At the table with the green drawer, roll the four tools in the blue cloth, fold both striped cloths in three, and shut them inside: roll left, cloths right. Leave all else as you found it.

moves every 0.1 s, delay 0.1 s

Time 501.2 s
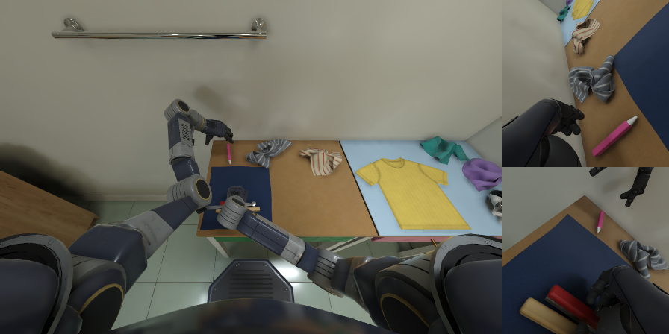C555 R486667315500600499500501600015t517526606i517568608m506543574r490540566l478539559e555634253 L467644381497597525401500486085t515512623i518395624m504429618r487420621l473409608e461608297 E500554

Li498500500m502517465r502525452l505540452
Lr501504474l502513464
Ll500500483
Lr500500498
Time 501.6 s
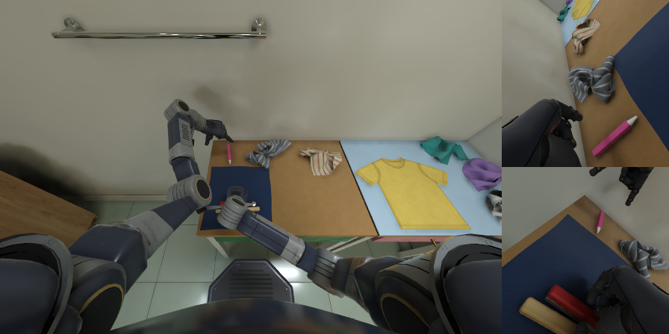C555 R486667315500600499500501600014t517526606i517568608m506543574r490540566l478539559e555634253 L467644381497597525401500486072t515512623i515395624m506457575r490460568l478462564e461608297 E500554

R500500499 Lt500492501i500508501r500500498l500499497
R500498499t500498501 L501501499t500488501i500511501
R500496499 L502502500t500487501i500512501
R500493499t500499501 L502503500t500489497i500513491
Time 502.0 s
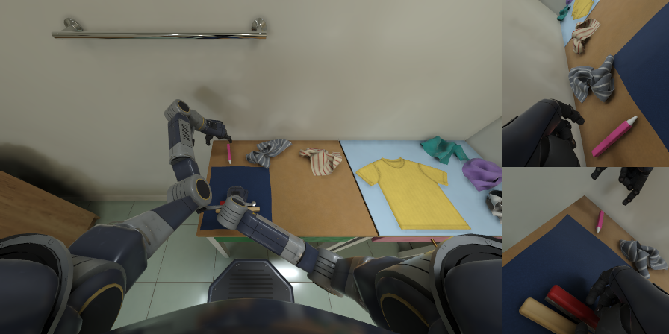C555 R486667315500600499500501600015t517525607i517568608m506543574r490540566l478539559e555634253 L467645381497597525401500486057t515503624i515404625m506457575r490460566l478461560e461608297 E500554

R500490500t500502500 L502503500t500489491i500514486l501500500
R501490500t500502499 L503504500t501487483i501512484
R501490499t500502499 L504505500i501510491
R502490499 L504505500t500489491i501510496
